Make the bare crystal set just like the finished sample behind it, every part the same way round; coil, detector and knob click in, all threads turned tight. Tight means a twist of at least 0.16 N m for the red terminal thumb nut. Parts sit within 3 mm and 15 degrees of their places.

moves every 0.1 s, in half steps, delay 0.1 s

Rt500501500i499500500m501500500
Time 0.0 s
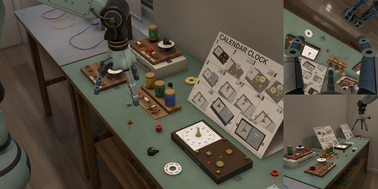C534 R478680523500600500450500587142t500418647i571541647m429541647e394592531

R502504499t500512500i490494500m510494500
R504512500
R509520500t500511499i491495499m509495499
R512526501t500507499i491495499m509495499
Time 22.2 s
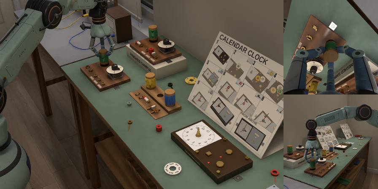C534 R445727675500600499581501558035t500474646i522513646m478513646e408643599

Rt500512495i485491493m516491493
Rt500514494i483490492m518490491
Rt500516493i481489490m520489490
Rt500513495i484491493m516491493
Rt500504499i495497498m506497498
Rt500499500i501501500m499501500
Rt500497500i503502500m497502500
Rt500495500i504502500m496502500
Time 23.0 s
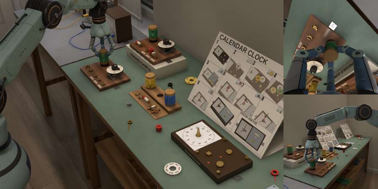C534 R445726675500600499581501558037t500473647i523513647m477513647e408643599

Rt500494500i505503500m495503500
Rt500496500
Ri502501500m498501500
hold
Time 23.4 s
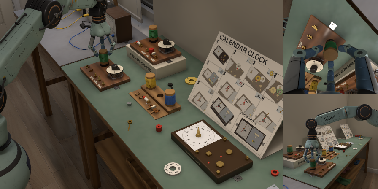C534 R445726675500600499581500558049t500467647i528516647m472516647e408643599

R500500500
R500498500
R500486500
R502470499
R503448496
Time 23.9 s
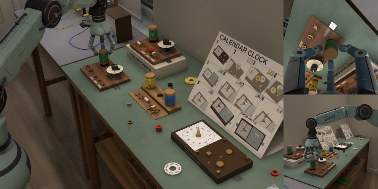C534 R445724675500600499581501558050t500467647i529517647m471516647e408643599

R509434486
R529444453499502498500
R553466417501504497500
R564482400503504496500
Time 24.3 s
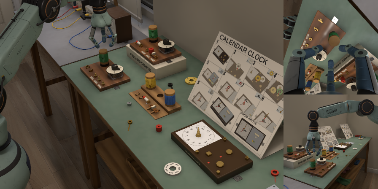C534 R449712668501600499582500557050t500467647i529516647m471516647e408635595

R568494393503504496500
R569500392503504496500
R568500395503504496500
R566500394502506495500
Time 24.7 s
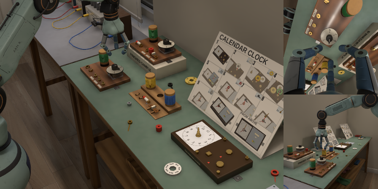C534 R465711646504600502584496555050t500467647i529516647m471516647e412621580

R568500393502506495500
R569500392502504495500
R570506394501504497500
R566524399501504497500
